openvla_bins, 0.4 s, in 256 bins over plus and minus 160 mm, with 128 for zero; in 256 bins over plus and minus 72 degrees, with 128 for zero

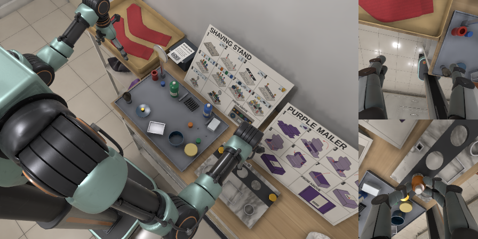R 205 149 937, 1 43 91, -2 91 -42, 20, tips 0 -20 144, 12 17 146, -12 17 146. L -288 -307 1068, 0 42 91, 79 55 -25, 126, tips 0 75 145, 12 -74 147, -12 -74 147. Base. Camera 1032, 0 -41 -91

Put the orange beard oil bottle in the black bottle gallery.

128 135 144 128 128 128 10 128 128 128 128 128 128 128 128 128 128 128 128 128 128 128 255 128 128 128 128 128 128 128 128 128 128 128 128
